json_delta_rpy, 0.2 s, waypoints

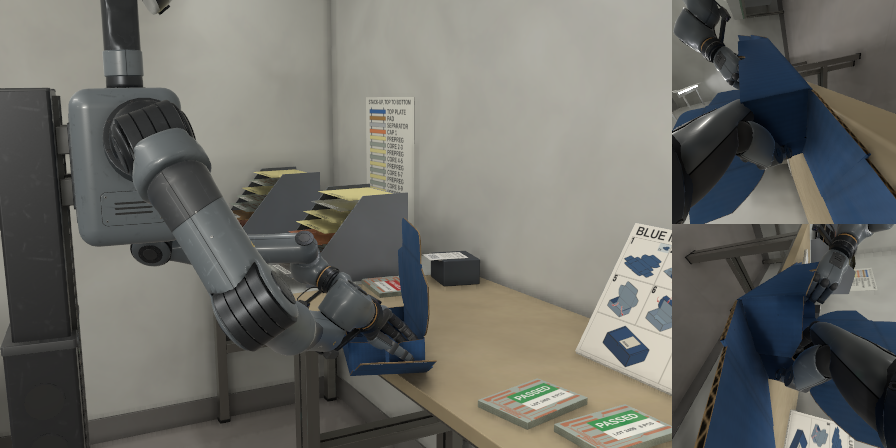R 541 -64 838, 72 -15 -68, 21 98 1, 0, tips 17 42 122, 24 56 124, 6 57 124, -13 57 120. L 580 166 838, 85 -17 -51, 18 98 -1, 0, tips 14 -40 123, 24 -52 124, 6 -45 63, -14 -43 56. Base. Camera -3 -1288 1344, 31 93 -18, 95 -32 -2

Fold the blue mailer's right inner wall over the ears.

{"right": {"position": {"x": 28.5, "y": -9.5, "z": 0.0}, "rotation": {"roll": 0.1, "pitch": 0.0, "yaw": 6.7}, "thumb": {"thumb_x": 3.2, "thumb_y": 22.2, "thumb_z": -10.9}, "index": {"index_x": -0.9, "index_y": -13.4, "index_z": -5.8}, "middle": {"middle_x": 0.0, "middle_y": -6.5, "middle_z": -2.6}, "ring": {"ring_x": -0.1, "ring_y": -2.2, "ring_z": -0.4}}, "left": {"position": {"x": 0.0, "y": -6.3, "z": -6.0}, "rotation": {"roll": 0.0, "pitch": -1.8, "yaw": 6.7}, "thumb": {"thumb_x": 7.3, "thumb_y": -27.3, "thumb_z": -12.5}, "index": {"index_x": -1.0, "index_y": 20.2, "index_z": -10.1}, "middle": {"middle_x": 0.0, "middle_y": 0.0, "middle_z": -0.1}, "ring": {"ring_x": 0.2, "ring_y": 0.4, "ring_z": 0.4}}, "base": {"forward": -0.1, "left": 0.0, "turn_left": 0.0}}
